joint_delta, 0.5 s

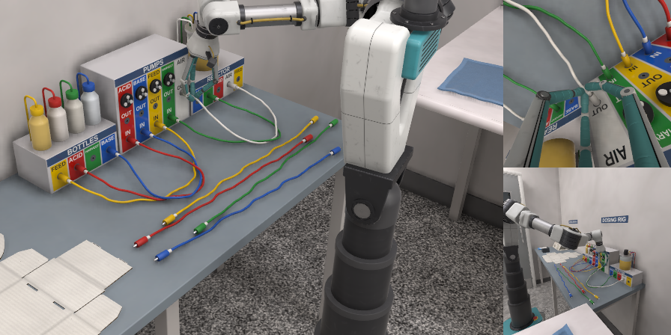R joints 50 55 -60 97 56 -77 22, 638 -391 876, 26 -5 -96, 93 27 24, 5, tips 0 -8 201, 12 -6 198, -3 -4 198. Torso joints 427. Base. Camera -275 1092 1795, 37 -75 -55, -89 -46 3

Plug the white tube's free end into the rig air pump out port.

R490510502518494507510499t500517494i482503496m511499496 B500500500
